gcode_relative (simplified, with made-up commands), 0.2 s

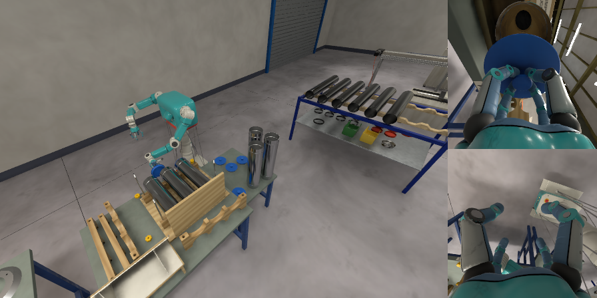R 454 -137 344, 0 0 -100, -87 49 0, 79, tips 0 -46 123, 47 0 123, 0 46 123, -47 0 123. L 498 361 251, 8 100 -1, -72 6 70, 19, tips 0 15 123, 15 0 123, 0 -18 123, -18 0 123. Base. Camera 804 1698 1464, -49 -59 -64, -74 67 -4

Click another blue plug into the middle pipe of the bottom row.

T1 G91 G1 X-0.5 Y0.0 Z0.3 A0.0 B0.0 C0.0 S79.5
T2 G91 G1 X-0.4 Y0.0 Z0.2 A0.0 B0.0 C0.0 S5.0
T2 M100 (thumb) 0.0 0.0 1.0
M100 (base) -14.2 -0.9 0.7
